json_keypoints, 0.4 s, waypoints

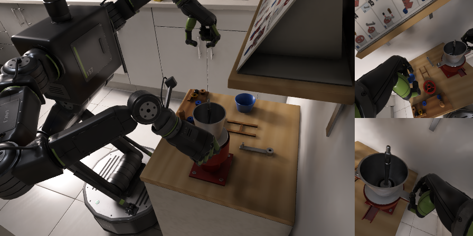R 545 -201 171, -1 21 -98, 100 0 -1, 6, tips 18 31 107, 18 60 109, 6 44 67, -10 41 60, -22 40 55. L 463 84 324, 0 -17 -98, -100 0 0, 15, tips 17 -26 107, 17 -68 108, 6 -43 74, -10 -40 66, -21 -39 60. Base. Camera 687 -588 686, -34 66 -68, 92 37 -10
{"right": {"points": [546.1, -226.4, 287.8, 532.1, -201.2, 170.6, 558.5, -201.2, 170.4], "thumb": [17.7, 30.8, 107.0], "index": [18.4, 60.3, 108.6], "middle": [6.4, 43.9, 67.4], "ring": [-10.0, 41.5, 60.0], "little": [-21.7, 39.8, 54.8]}, "left": {"points": [462.7, 105.0, 442.1, 444.9, 84.0, 324.0, 480.1, 84.1, 323.9], "thumb": [17.0, -25.5, 106.6], "index": [17.1, -68.1, 108.0], "middle": [6.2, -43.4, 74.1], "ring": [-9.8, -40.1, 66.3], "little": [-21.4, -39.4, 59.9]}, "base": [0.0, 0.0, 0.000]}

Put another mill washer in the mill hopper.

{"right": {"points": [546.6, -226.8, 283.9, 534.3, -201.6, 166.6, 557.3, -201.5, 166.5], "thumb": [17.2, 32.0, 105.8], "index": [19.0, 56.5, 106.8], "middle": [6.4, 43.9, 67.3], "ring": [-10.1, 41.5, 59.9], "little": [-21.0, 40.4, 54.3]}, "left": {"points": [462.7, 105.1, 442.1, 444.8, 83.9, 324.0, 480.3, 84.1, 323.9], "thumb": [16.7, -25.1, 107.4], "index": [17.0, -67.6, 107.9], "middle": [6.1, -43.4, 74.2], "ring": [-9.8, -40.1, 66.4], "little": [-21.1, -39.3, 59.3]}, "base": [-0.1, 0.1, 0.000]}
